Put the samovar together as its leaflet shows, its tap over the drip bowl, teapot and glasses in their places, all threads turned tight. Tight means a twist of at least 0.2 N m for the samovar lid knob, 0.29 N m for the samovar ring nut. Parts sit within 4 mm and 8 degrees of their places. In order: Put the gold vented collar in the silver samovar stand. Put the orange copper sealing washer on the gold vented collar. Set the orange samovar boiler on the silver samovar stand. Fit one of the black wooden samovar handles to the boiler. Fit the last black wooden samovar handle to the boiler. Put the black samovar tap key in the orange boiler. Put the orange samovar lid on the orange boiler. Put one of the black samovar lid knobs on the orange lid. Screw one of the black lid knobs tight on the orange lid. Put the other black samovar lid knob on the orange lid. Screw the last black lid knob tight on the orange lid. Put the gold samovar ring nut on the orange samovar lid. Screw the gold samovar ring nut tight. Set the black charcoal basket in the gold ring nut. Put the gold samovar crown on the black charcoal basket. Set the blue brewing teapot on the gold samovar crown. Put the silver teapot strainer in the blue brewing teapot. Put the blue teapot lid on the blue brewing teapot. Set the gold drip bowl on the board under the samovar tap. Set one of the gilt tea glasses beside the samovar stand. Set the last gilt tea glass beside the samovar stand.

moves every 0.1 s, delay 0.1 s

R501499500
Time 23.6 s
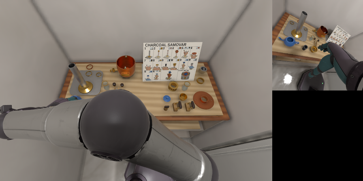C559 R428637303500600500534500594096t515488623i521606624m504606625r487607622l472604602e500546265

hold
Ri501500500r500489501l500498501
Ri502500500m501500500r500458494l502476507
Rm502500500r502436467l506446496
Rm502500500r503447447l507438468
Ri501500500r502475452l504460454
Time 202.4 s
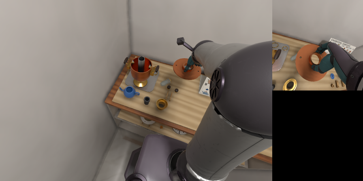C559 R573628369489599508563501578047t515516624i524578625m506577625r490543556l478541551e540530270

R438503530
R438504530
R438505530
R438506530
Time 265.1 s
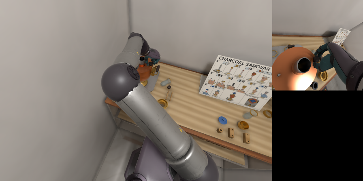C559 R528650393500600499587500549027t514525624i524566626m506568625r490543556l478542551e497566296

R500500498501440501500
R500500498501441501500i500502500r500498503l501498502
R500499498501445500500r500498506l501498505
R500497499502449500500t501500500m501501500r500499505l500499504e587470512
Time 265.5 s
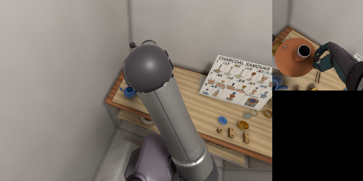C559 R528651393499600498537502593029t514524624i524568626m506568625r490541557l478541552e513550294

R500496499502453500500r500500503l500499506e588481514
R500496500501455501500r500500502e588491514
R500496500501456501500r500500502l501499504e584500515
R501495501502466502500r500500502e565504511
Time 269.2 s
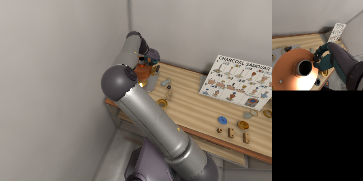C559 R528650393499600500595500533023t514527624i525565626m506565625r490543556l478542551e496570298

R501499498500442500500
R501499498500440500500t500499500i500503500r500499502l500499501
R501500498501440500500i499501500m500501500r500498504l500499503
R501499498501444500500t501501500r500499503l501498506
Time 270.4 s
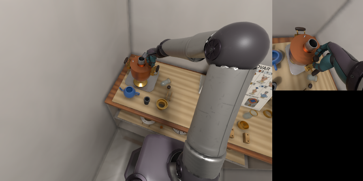C559 R528650393501600500462500593029t515525624i524569626m506569625r490541565l478539558e554543301

R500500499500499501500l500500501
R501500499
hold
hold
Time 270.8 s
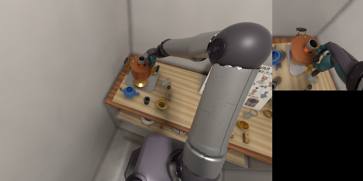C559 R528650393500600500460500592029t515525624i524569626m506569625r490541566l478539559e557543301

Rt500505500i500493499m500495500
R501499498500501500500
Rt500505500i500494500m500495500
Rt500499500i499500500m500495500
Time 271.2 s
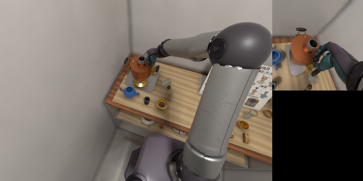C559 R528650393500600500461500592022t515527625i524565625m506565625r490541566l478539560e557543301

R501499499500501500500t500504499i499498499m500498499
R501499499500503500500t501513497i499494498m500495498r500500498l501500498
R501500498500515500500t502517496i499492498m500494497r500500497
R500500498500527500500l501500497e449496491
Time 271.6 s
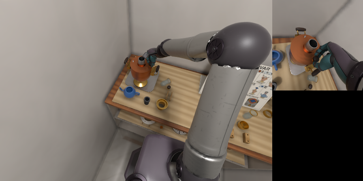C559 R528650393500600500463500593021t515528624i524564625m506564625r490541565l479539559e556543301

R499500498500537500500i499491498m500493498r500500497l501500497e428499487
R500500499500542500500t502517495i499490497m500492497r500500497e419506486
R500500499501544500500t503519494i498489497m500491496l500500498e416514485
R501500499501547499500t504521493m499490496r500500497l500500498
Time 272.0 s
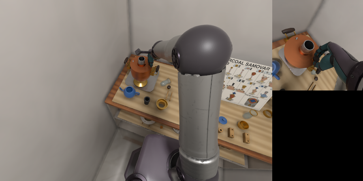C559 R528650393499600499504501600019t514529624i524563625m506563625r490541562l479539555e537542298

R501499499500553499500l500500498
R500499499500559499500i498489496r500501497l500501498
R500498499500563498500r500501497l500501498
R499498499501558498500
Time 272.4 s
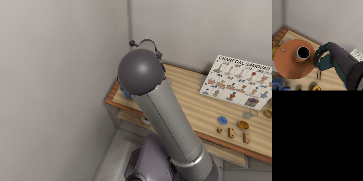C559 R528650393498600499561502579019t514529624i524564625m505563625r490541559l479540553e509552293

R500499499501540498500
R500499498r500501499l500501499
R501499498
Rt504517495i499491497m501493497r500501499l500501499
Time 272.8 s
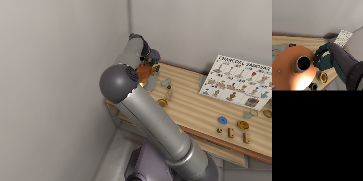C559 R528650393500600501589500546019t514529624i524564625m505563625r490542557l478541551e496566295

Rt504515496i499492498m501494498r499501499
Rt503513496
Rt501506498i499497499m499497499r500501500
R501498499500499500500t499500500i499500500m499500500r501499501
R501498499500485500500t500498500i500503500m499502500
R501498499500465500500t500496500i500504500m500504500
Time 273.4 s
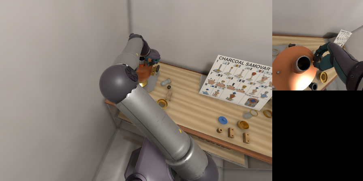C559 R528650393500600500589500546021t514528624i524564625m506564625r490543556l478542551e496566295

R501499498500448500500
R502500498500440501500
R501500498500441501500m500502500r500499502l500499501
R500498498501446500500t501500500r500498503l501498505
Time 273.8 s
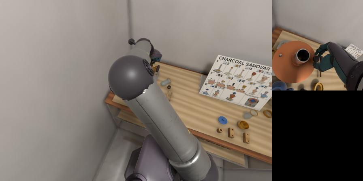C559 R529650393500600499557501582028t514524624i524568625m506567625r491542557l478542551e507554293

R499497498502451500500m501501500r499499506l500499504e587471512
R499496499502454501500l500499503e588482514
R500497499501456501500r500499503l500500502e588492515
R501496500501457501500r500500502e583501515
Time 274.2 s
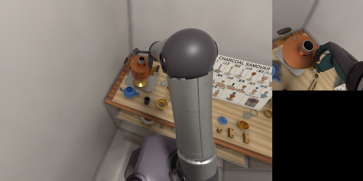C559 R528651393500600499501501600029t515524624i524568625m506569625r490540562l478540555e534543297

R501495500501468501500r500500502l501500502
R500496500501481501500r500500502
R499497499r500500502l500500502
hold
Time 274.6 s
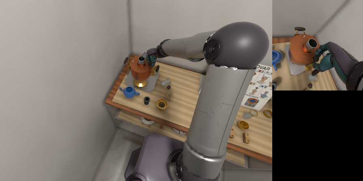C559 R528650393501600500462500593029t515524624i524568625m507569625r490540565l479540557e555543301

Rl500500502
hold
Rt500505500i500495500m500495500l501499501
hold
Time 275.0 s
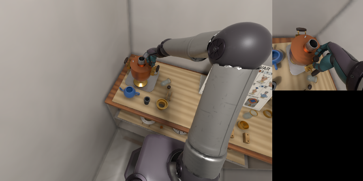C559 R528650393500600500460500592029t515524624i524568625m507569625r490540566l478540559e556543301

R501499498500501501500t500505500i500495500m500495500
Rt500499500i500497500m500494500
Rt501507499i499496499m500497499
R501500499500501500500t502515496i499493498m499493497r500500497l500500498
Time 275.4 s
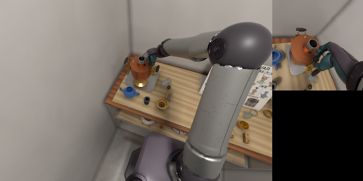C559 R528650393500600500461500592022t515527625i524564626m507564626r490540566l479539559e557543301

R501500498500506500500t503523493i498490497m499491495
R501500498500519500500i498490496m499490495r500500497l501500497e466496495
R500500498500531500500t502522493i498488496m500489496r500500497l501501497e442496490
R500500498500539499500t502521493r500500497e424500487
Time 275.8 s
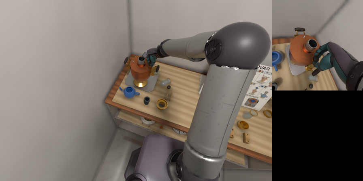C559 R528650393499600500468500595019t515529624i524564626m506563625r490540563l479539557e553543301

R500500499500543499500r500500497l500500498e416508486
R500500499500544499500r500500497l500500498
R501500499500548499500
R501499499501555499500r500501497l500501498
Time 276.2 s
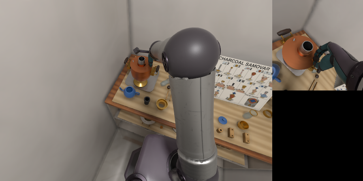C559 R528650393499600499514501599019t514529624i524563625m506563625r490540560l479539554e528544296

R500499499501561499500e420550495
R499499499501564499500
R499499499501553498500r499501499l500501499
R500499498500534498500
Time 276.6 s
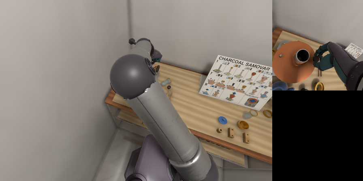C559 R528650393498600500572501569019t514529624i524563625m507563625r490540557l479540552e503558294

R500499498
Rr500502499l500501499
hold
hold
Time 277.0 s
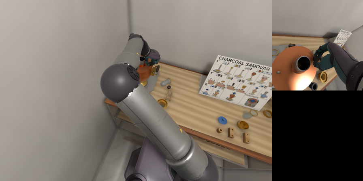C559 R528650393500600500589500545019t514529624i524563625m507563626r490541557l478541552e497566295

Rt503517495i498492497m499492496
R501499499500496500500t501506499i499497499m500497499
R501499499500479501500t500499500i500501500m500501500r500499500
R501499499500459501500t500497500i500503500m501503500
